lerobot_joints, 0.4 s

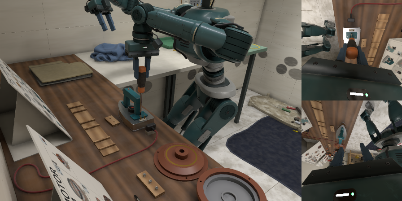R joints 101 13 -72 61 -57 102 95, 475 9 315, -33 44 -83, -60 -78 -17, 50. L joints 131 71 -114 117 -72 98 146, 370 326 220, 0 0 -100, 98 21 0, 28. Torso joints 353. Base. Camera 494 1134 558, -17 -86 -48, -98 17 4
{"right_j1.pos": 100.9, "right_j2.pos": 13.0, "right_j3.pos": -72.1, "right_j4.pos": 60.9, "right_j5.pos": -56.8, "right_j6.pos": 102.3, "right_j7.pos": 95.0, "right_grip.pos": 45, "left_j1.pos": 131.1, "left_j2.pos": 71.3, "left_j3.pos": -113.8, "left_j4.pos": 116.6, "left_j5.pos": -72.2, "left_j6.pos": 98.3, "left_j7.pos": 146.1, "left_grip.pos": 26, "t1.pos": 353.3, "forward.pos": 0.0, "left.pos": 0.0, "turn_left.pos": 0.0}

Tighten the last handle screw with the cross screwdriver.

{"right_j1.pos": 101.0, "right_j2.pos": 12.8, "right_j3.pos": -72.1, "right_j4.pos": 60.7, "right_j5.pos": -56.8, "right_j6.pos": 102.4, "right_j7.pos": 94.9, "right_grip.pos": 45, "left_j1.pos": 131.2, "left_j2.pos": 71.4, "left_j3.pos": -115.0, "left_j4.pos": 117.0, "left_j5.pos": -72.6, "left_j6.pos": 97.4, "left_j7.pos": 112.7, "left_grip.pos": 7, "t1.pos": 352.8, "forward.pos": 0.0, "left.pos": 0.2, "turn_left.pos": 0.0}
